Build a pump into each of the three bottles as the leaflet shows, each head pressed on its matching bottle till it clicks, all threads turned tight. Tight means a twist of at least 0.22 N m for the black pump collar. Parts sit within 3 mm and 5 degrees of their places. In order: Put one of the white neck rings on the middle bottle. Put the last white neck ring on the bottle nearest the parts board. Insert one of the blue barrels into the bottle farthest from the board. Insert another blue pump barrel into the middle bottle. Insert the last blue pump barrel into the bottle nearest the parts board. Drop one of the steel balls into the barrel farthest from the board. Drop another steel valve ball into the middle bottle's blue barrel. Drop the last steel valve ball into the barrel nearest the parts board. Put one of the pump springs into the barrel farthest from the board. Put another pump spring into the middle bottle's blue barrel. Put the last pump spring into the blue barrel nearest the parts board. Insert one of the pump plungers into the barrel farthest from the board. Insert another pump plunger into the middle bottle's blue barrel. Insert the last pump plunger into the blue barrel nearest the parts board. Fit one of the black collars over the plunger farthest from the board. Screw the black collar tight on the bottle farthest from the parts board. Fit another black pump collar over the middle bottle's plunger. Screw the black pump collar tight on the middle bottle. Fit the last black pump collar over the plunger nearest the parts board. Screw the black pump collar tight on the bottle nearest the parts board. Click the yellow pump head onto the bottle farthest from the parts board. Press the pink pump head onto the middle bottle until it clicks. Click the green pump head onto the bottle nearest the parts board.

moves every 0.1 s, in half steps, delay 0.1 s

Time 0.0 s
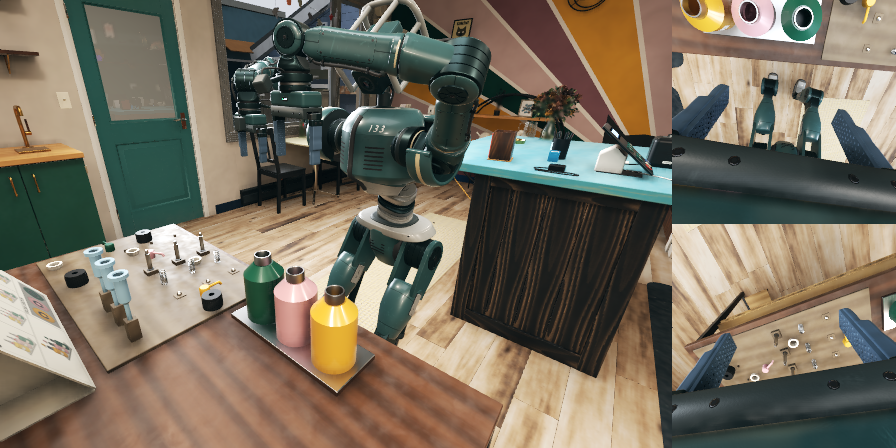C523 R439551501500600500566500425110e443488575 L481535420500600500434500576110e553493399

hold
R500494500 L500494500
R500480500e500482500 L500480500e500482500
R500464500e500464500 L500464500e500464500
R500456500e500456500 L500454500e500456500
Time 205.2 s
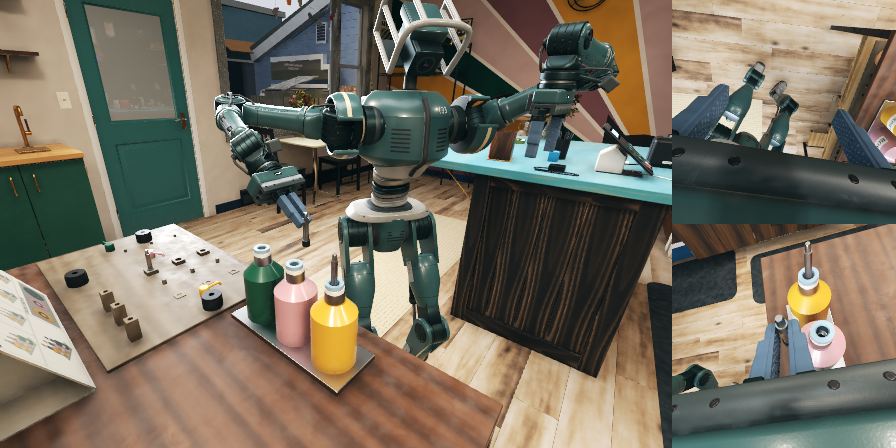C523 R489565404561562450437500422011e426517500 L614532430500600500426500433110e668486481

R498502499
R497502497
R491504481
R486506463
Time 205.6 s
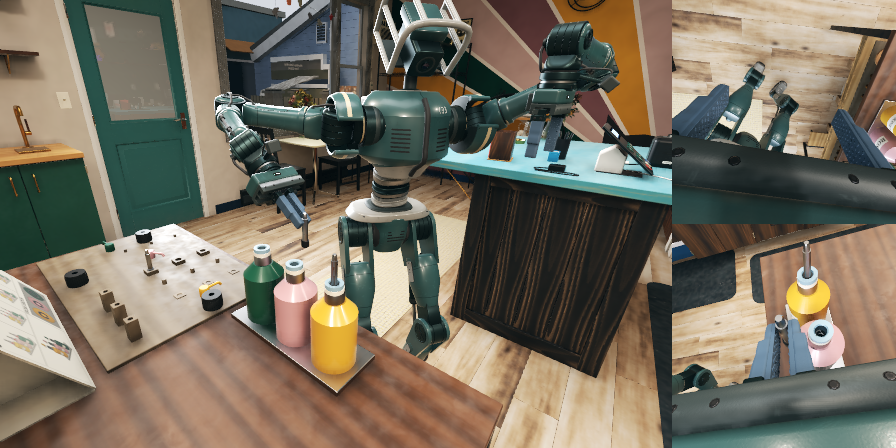C523 R488565403561562450437500422011e426517500 L614532430500600500426500433110e668486481

R483508458
R484506462
R488506471
R490506478
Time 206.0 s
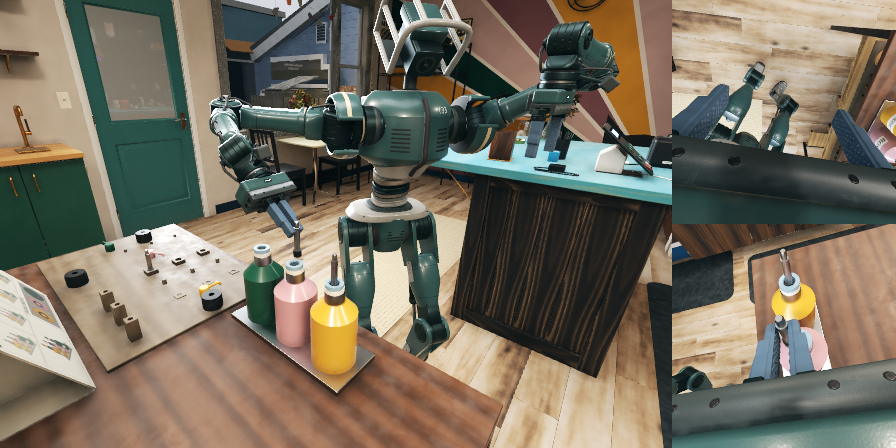C523 R485566395561562451437500422011e425519493 L614532430500600500426500433110e668486481

R495510488
R497514495
R500518500
R500522500
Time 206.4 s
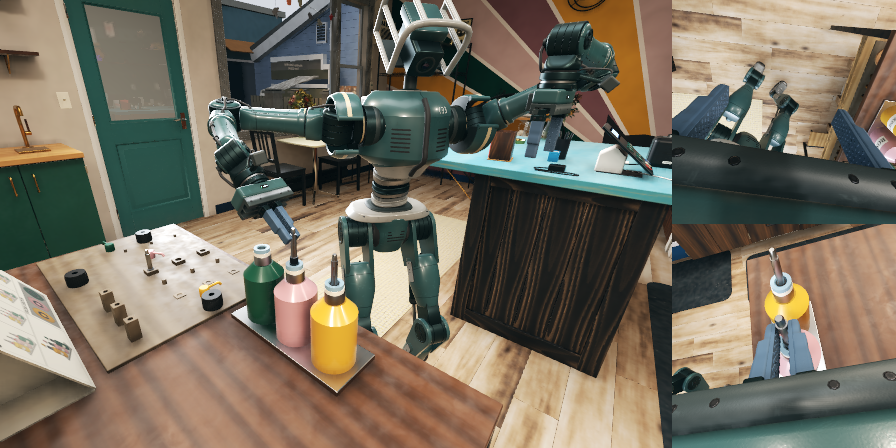C523 R484569392561562451437500422011e425520490 L614532430500600500426500433110e668486481

R500520500
R500516500
hold
hold
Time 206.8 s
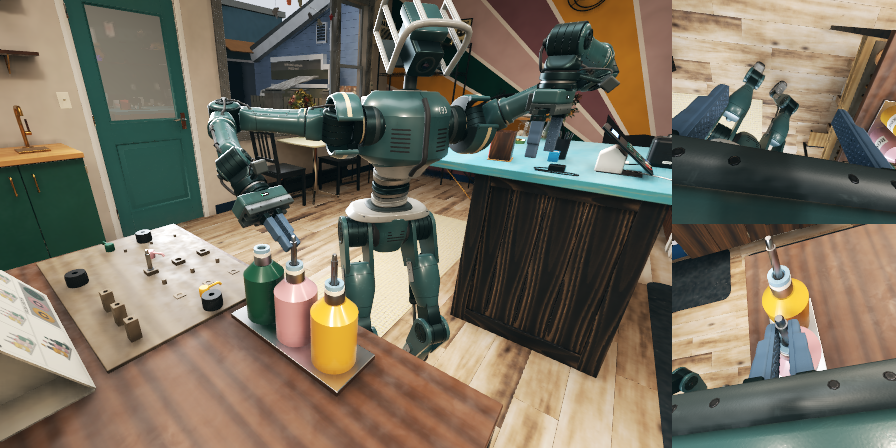C523 R484573392561562451437500422011e425520489 L614532430500600500426500433110e668486481

hold
R499500502500500500522
hold
hold
hold
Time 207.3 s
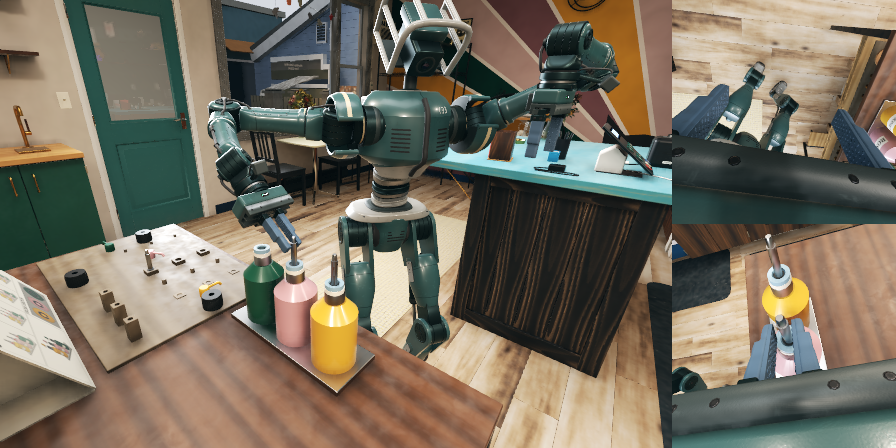C523 R484573392561562450437500422022e425520489 L614532430500600500426500433110e668486481

hold
hold
R500488500e499508504
R500464500
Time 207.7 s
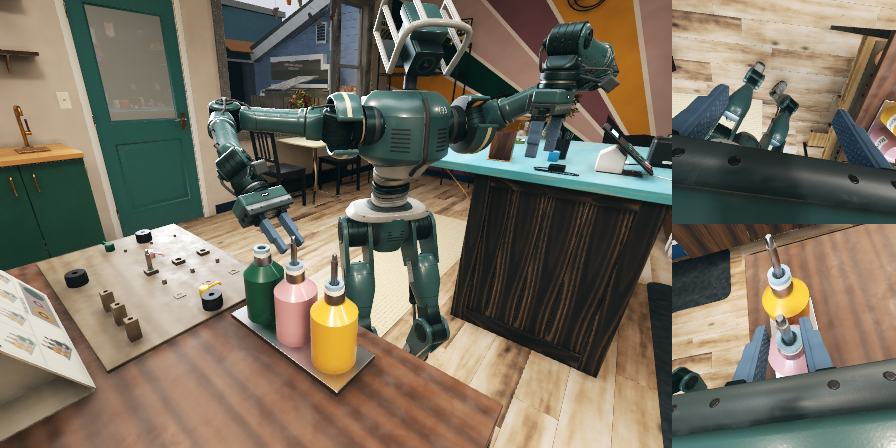C523 R484573393561562450437500422033e425520489 L614532430500600500426500433110e668486481

R493442502502502501500
R481428509505506506500
R454436522509510511500
R417466542514514515500
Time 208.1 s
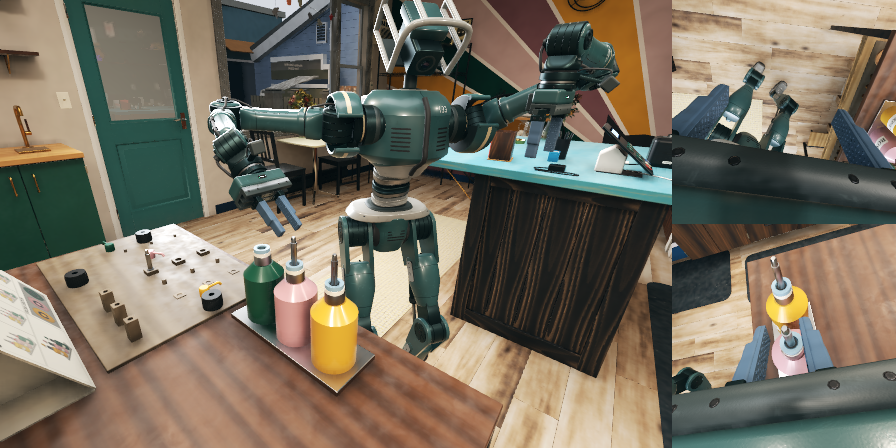C523 R482562393559564450436500424033e425519492 L614532430500600500426500433110e668486481

R392494556516518515500
R383512559516518517500
R383524557518518518500e513486556
R385532558520518516500
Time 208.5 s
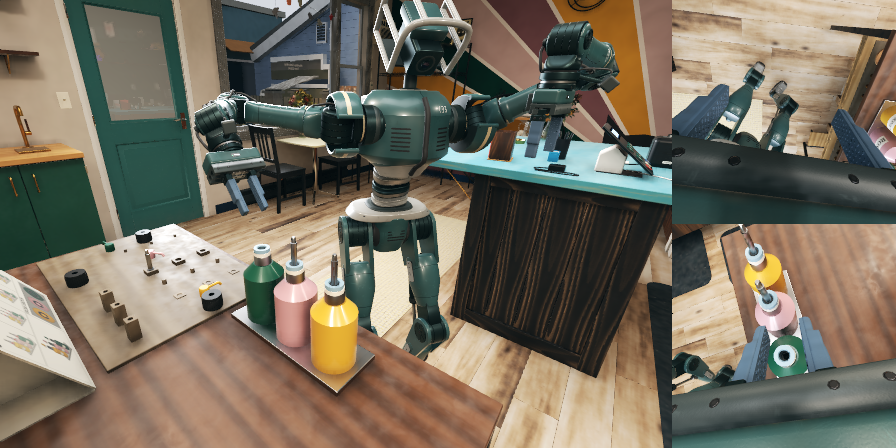C523 R461559404545575451427500432033e427515506 L614532430500600500426500433110e668486481

R384536560520520516500
R384538560521520514500
R386540560521518514500
R387542559521518514500
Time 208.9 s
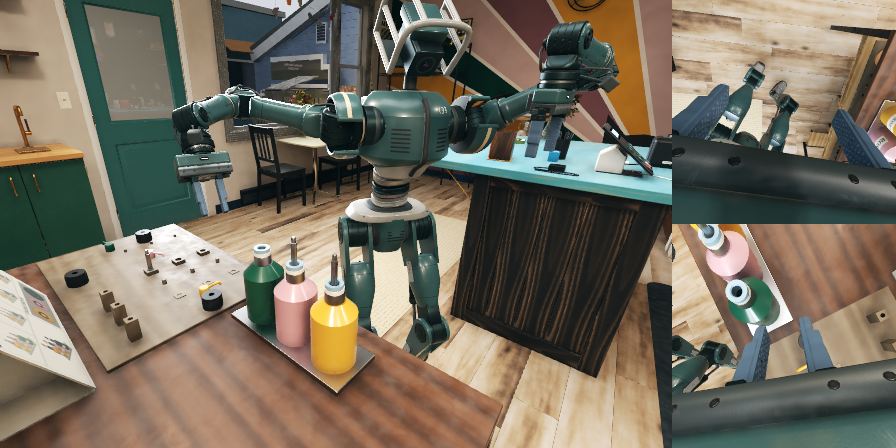C523 R436566417529586458418500443033e430511515 L614532430500600500426500433110e668486481

R389546559521520514500
R388548561523520513500e499496496
R391548560524520511500
R394552556522518511500
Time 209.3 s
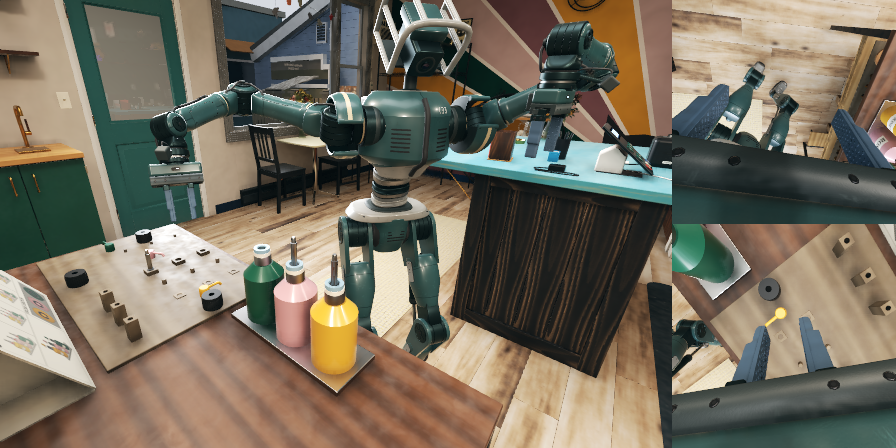C523 R412576430515594470410500456033e431509516 L614532430500600500426500433110e668486481

R393554558522518511500
R395556559524520509500
R401560554524520509500
R411562549522518509500
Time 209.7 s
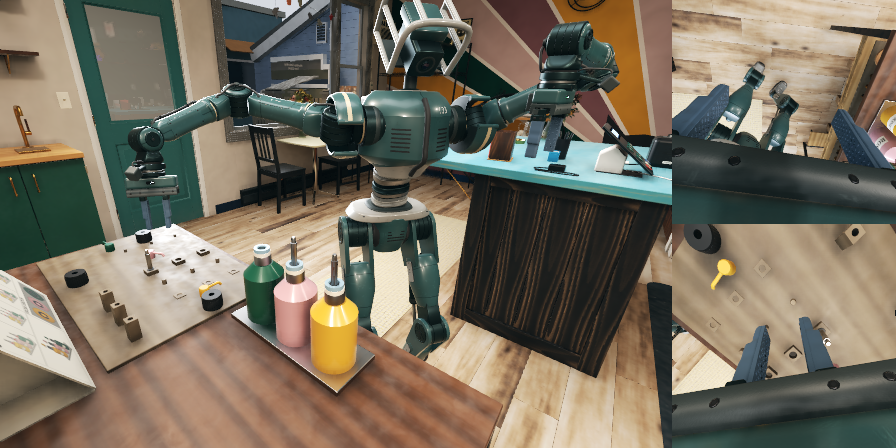C523 R389588443506599485405501469033e428510509 L614532430500600500426500433110e668486481

R428556539517514505500
R452546528513510504500
R475532514507506504500
R491514504
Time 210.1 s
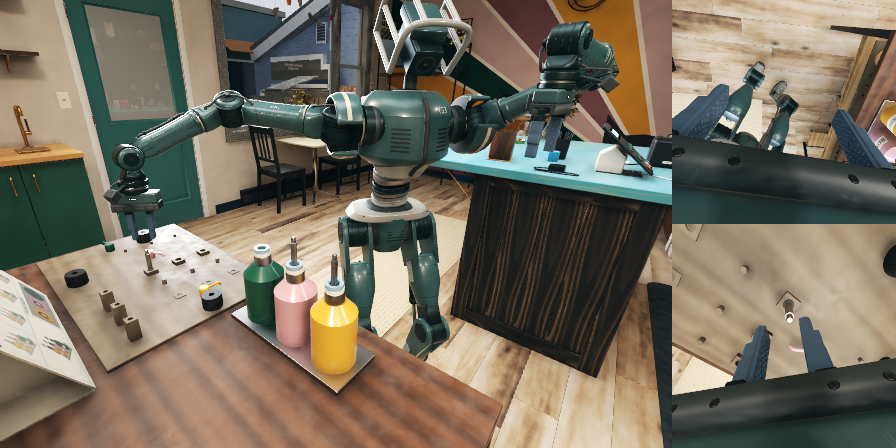C523 R373600452501600499402501479033e426516499 L614532430500600500426500433110e668486481

hold
R501500498500500500500
hold
hold
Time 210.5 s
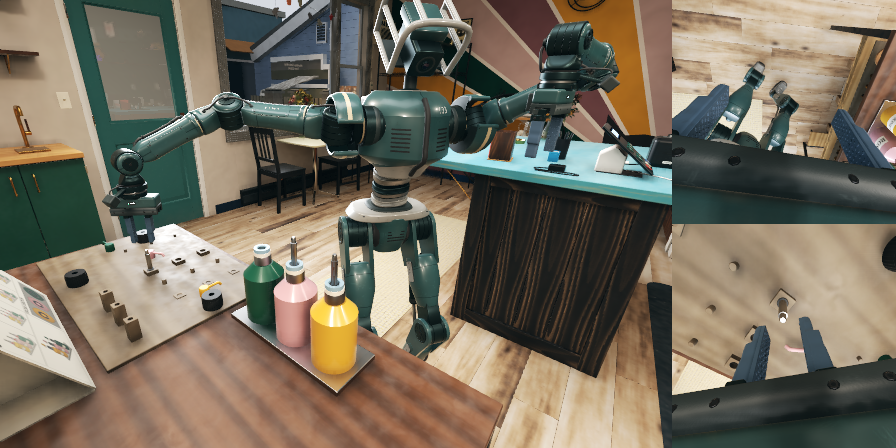C523 R372601452500600500402500480033e425517498 L614532430500600500426500433110e668486481

hold
R502516501500500500493
R501532502
R501544502
R499546502
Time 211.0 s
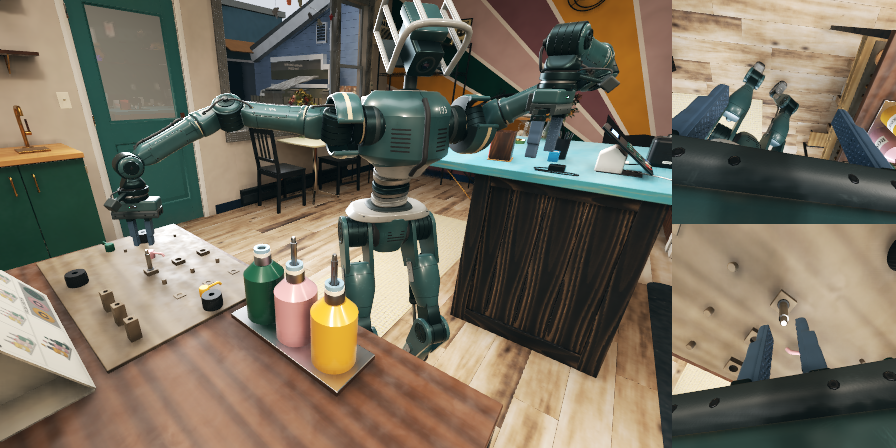C523 R372605452500600500402500480026e425518497 L614532430500600500426500433110e668486481

R500542500
R500536500
R499528502
R500520500
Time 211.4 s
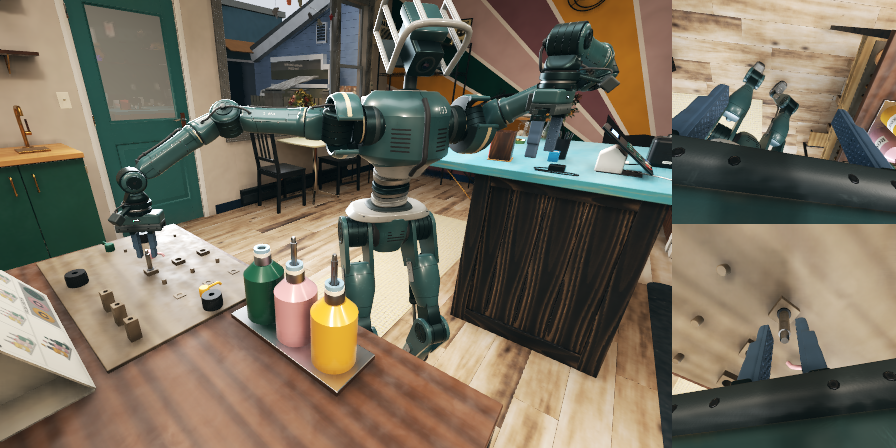C523 R372614452500600500402500480026e425522493 L614532430500600500426500433110e668486481

R500510500
hold
hold
hold
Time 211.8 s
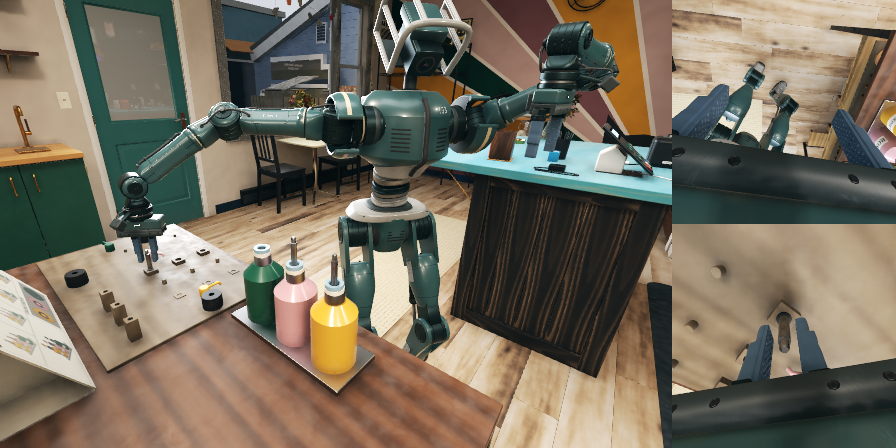C523 R372616452500600500402500480026e425523492 L614532430500600500426500433110e668486481

R500500500502500501474
hold
hold
hold
hold
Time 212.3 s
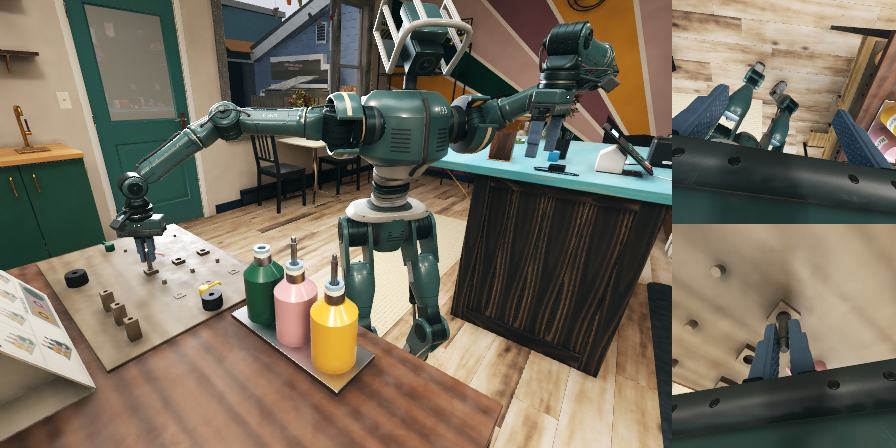C523 R372616452500600501402500480011e425523491 L614532430500600500426500433110e668486481

hold
R500488500
R500464500
R517446492500490500500
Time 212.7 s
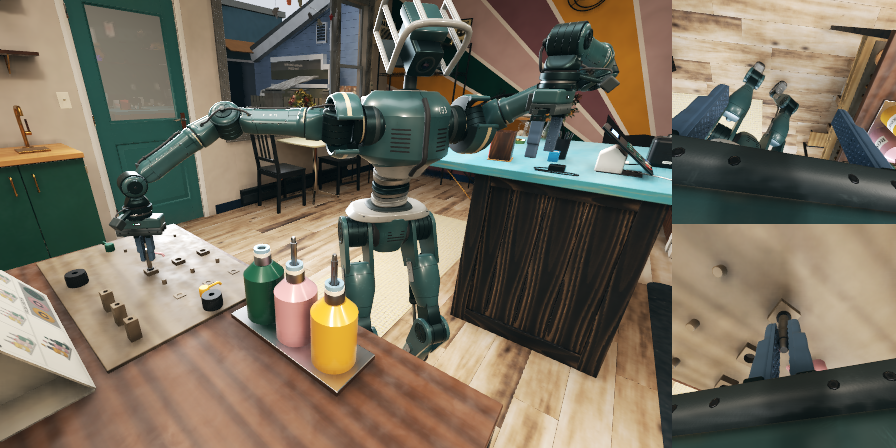C523 R372614452500600501402500480011e425522492 L614532430500600500426500433110e668486481

R545438474500474500500
R569436456500458500500
R587438446501450498500
R594442444501448498500
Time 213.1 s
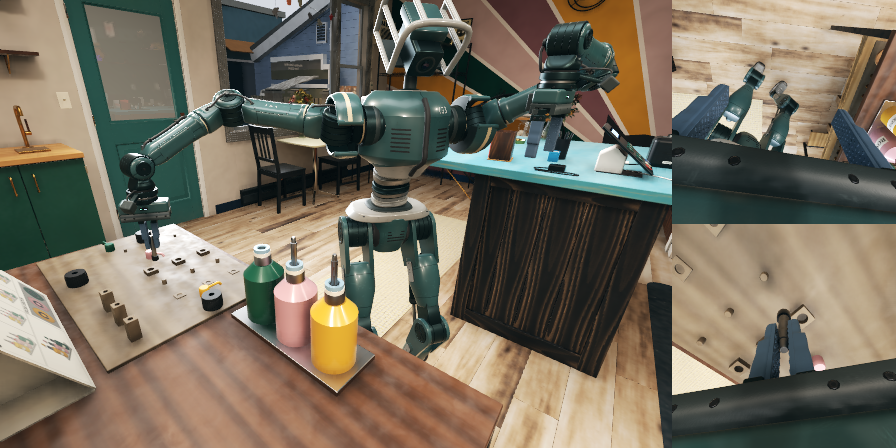C523 R383601446499600500409500459011e426514499 L614532430500600500426500433110e668486481

R596444443501448498500e504484514
R599444441501448498500e503490505
R599446439501448498500e501494496
R599448441501448498500e498500485
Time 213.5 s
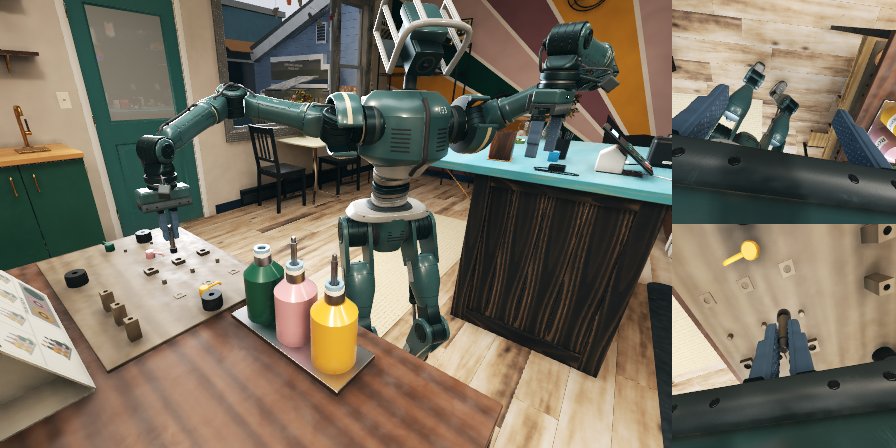C523 R404589434500600500432500427011e427510502 L614532430500600500426500433110e668486481

R599450441501450498500e497504476
R601452440501448498500e495510467
R601452440500448500500e494518457
R596454443500450500500e494524448
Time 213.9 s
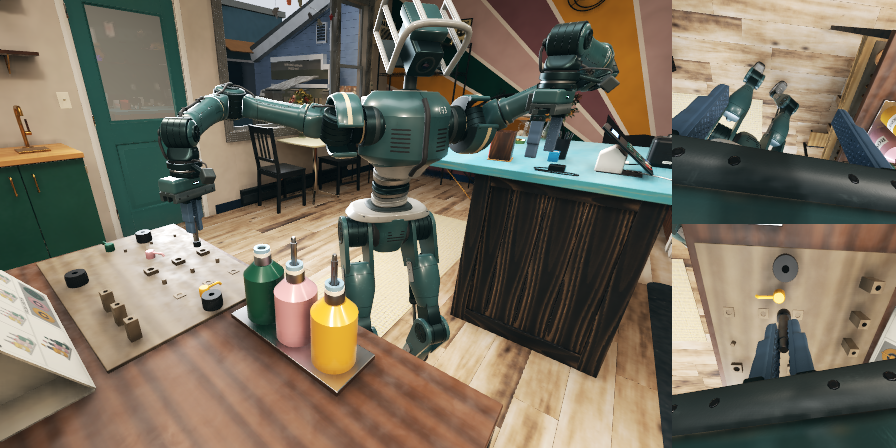C523 R425577421500600500465500406011e426510497 L614532430500600500426500433110e668486481

R591458445501452498500
R578466454501460498500
R558476465501472498500
R535486479500482500500
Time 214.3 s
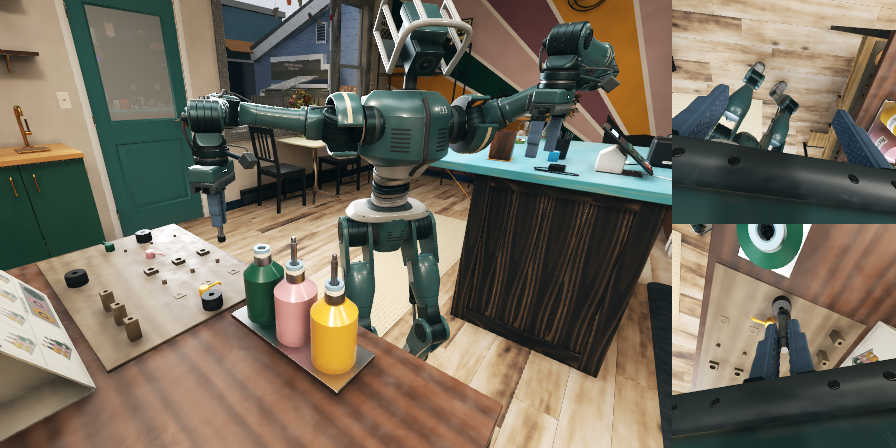C523 R443569410500600500497500400011e425515485 L614532430500600500426500433110e668486481

R515496492
hold
R500500500
hold
R508500500
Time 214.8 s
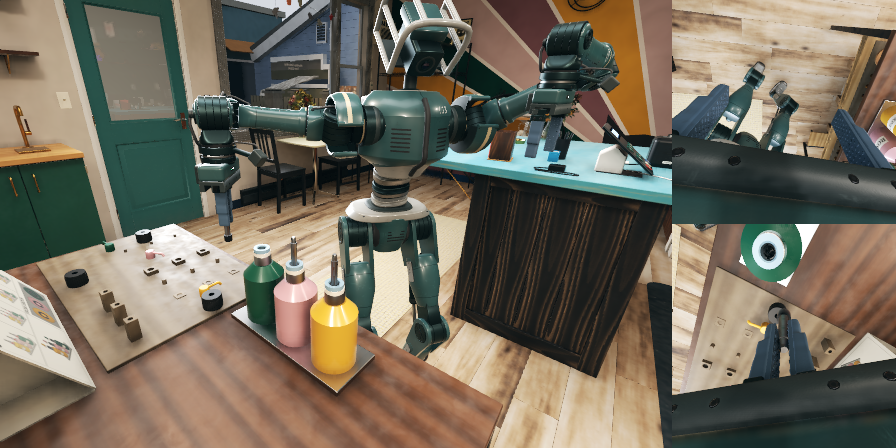C523 R446567408500600500502500400011e426517481 L614532430500600500426500433110e668486481

R523500500
R531500501
R529500500
R519500499501500498500
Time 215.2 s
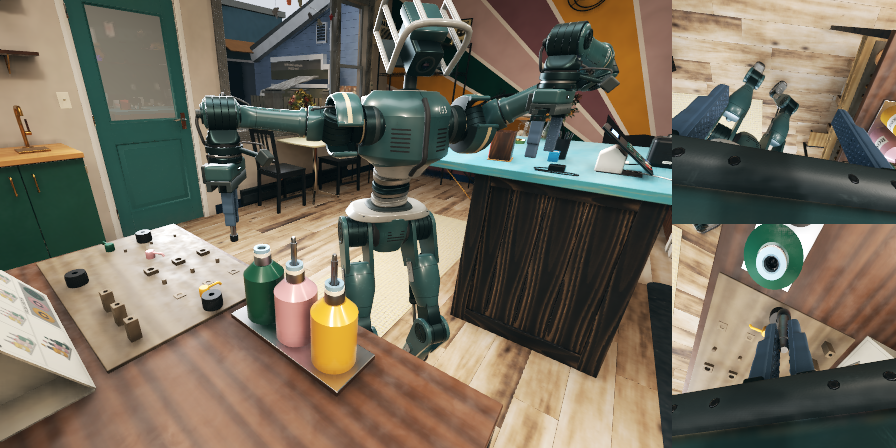C523 R450567408500600500502500400011e426518480 L614532430500600500426500433110e668486481

R508500500
hold
hold
hold
R519504499
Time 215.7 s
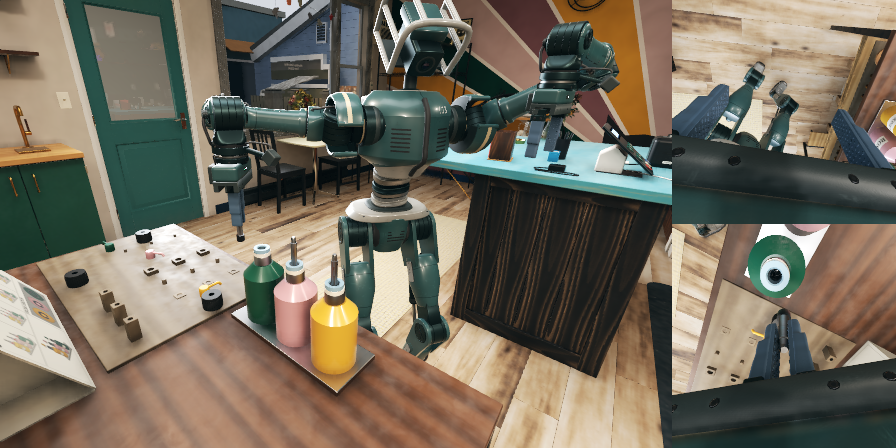C523 R453567408500600500502500400011e426518479 L614532430500600500426500433110e668486481

R537506501
R543506502
R537506502
R529506502
